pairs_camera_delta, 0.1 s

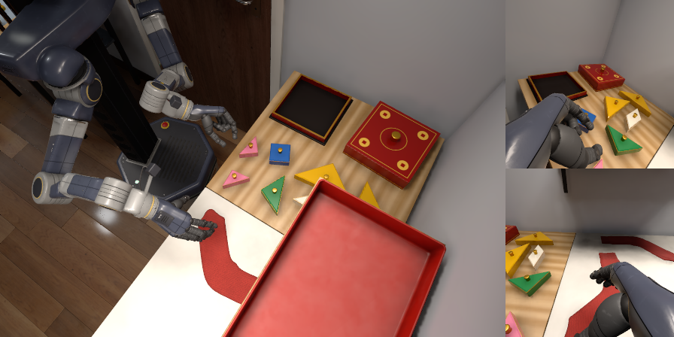R -149 123 922, 45 0 89, 68 65 -34, 96, tips 15 -12 123, 21 106 124, 4 106 125, -13 107 122, -28 104 102. L -72 -88 978, 49 82 30, -80 56 -22, 13, tips 15 -27 124, 15 -66 125, 6 -44 74, -10 -40 66, -21 -39 60. Base. Camera 1806, -4 -44 -90

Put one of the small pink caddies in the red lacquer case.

R: position x=+0 y=+0 z=+0 | L: position x=-16 y=+19 z=+8 rotation rx=-0.9 ry=+0.4 rz=+1.3 grip=-1 thumb thumb_x=+0 thumb_y=+0 thumb_z=+0 index index_x=+0 index_y=-1 index_z=+0 middle middle_x=+0 middle_y=+0 middle_z=+0 ring ring_x=+0 ring_y=+0 ring_z=+0 little little_x=+0 little_y=+0 little_z=+0
